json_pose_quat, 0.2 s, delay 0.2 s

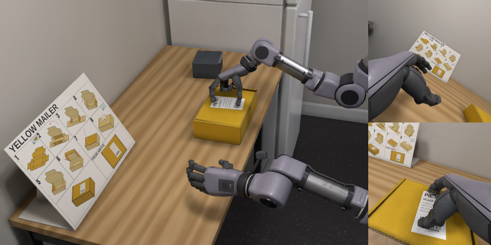R 592 -178 942, 2 42 -91, 100 0 2, 74, tips 15 2 124, 25 91 125, 5 90 124, -11 40 66, -27 37 60. L 528 229 991, 59 -74 -31, -80 -58 -15, 72, tips 15 -3 124, 25 -91 125, 5 -90 125, -15 -91 122, -37 -89 109. Base. Camera 199 1147 1809, 32 -76 -57, -94 -35 -7
{"right": {"position": [0.592, -0.178, 0.942], "rotation": [0.145, -0.690, -0.691, -0.161], "gripper": 0.074, "thumb": [0.015, 0.002, 0.124], "index": [0.025, 0.091, 0.125], "middle": [0.005, 0.090, 0.124], "ring": [-0.011, 0.040, 0.066], "little": [-0.027, 0.037, 0.060]}, "left": {"position": [0.528, 0.229, 0.991], "rotation": [0.212, 0.700, -0.408, 0.546], "gripper": 0.072, "thumb": [0.015, -0.003, 0.124], "index": [0.025, -0.091, 0.125], "middle": [0.005, -0.090, 0.125], "ring": [-0.015, -0.091, 0.122], "little": [-0.037, -0.089, 0.109]}, "base": [0.000, 0.000, 0.000]}

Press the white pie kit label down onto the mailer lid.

{"right": {"position": [0.589, -0.176, 0.957], "rotation": [0.154, -0.691, -0.689, -0.153], "gripper": 0.076, "thumb": [0.015, 0.001, 0.124], "middle": [0.005, 0.092, 0.125]}, "left": {"position": [0.527, 0.229, 0.990], "rotation": [0.212, 0.701, -0.408, 0.546], "gripper": 0.073, "thumb": [0.014, -0.003, 0.124], "middle": [0.005, -0.091, 0.125], "little": [-0.037, -0.090, 0.109]}}
